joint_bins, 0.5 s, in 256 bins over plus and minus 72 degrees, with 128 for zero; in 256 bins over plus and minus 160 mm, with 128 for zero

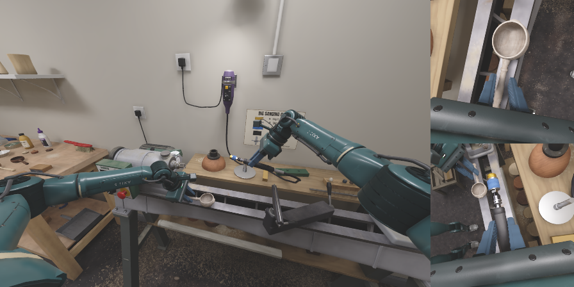R joints 92 -2 -80 27 -70 82 -62, 626 40 194, -2 52 -85, 100 2 -1, 20. L joints 69 64 -84 101 -105 50 -48, 524 275 29, 41 -27 -87, -91 -10 -40, 23. Torso joints 500. Base. Head 18 26. Camera 117 29 510, 86 28 -43, 31 -95 0

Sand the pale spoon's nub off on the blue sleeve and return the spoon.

128 128 128 127 128 128 127 0 130 126 124 126 128 125 129 46 129 128 128 128 128 128
